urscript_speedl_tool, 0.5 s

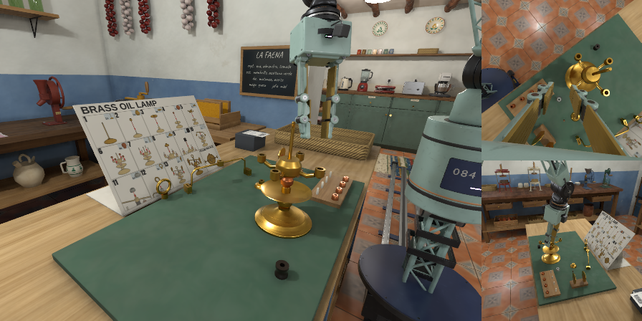R 191 124 569, 3 97 -25, -98 -2 -19, 43. Camera 355, 1 35 94, 100 -3 0

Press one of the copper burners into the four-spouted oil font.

speedl(in_tool([-0.026, -0.152, 0.145, 0.00, -0.41, 0.01]), a=5)
rq_move(205)
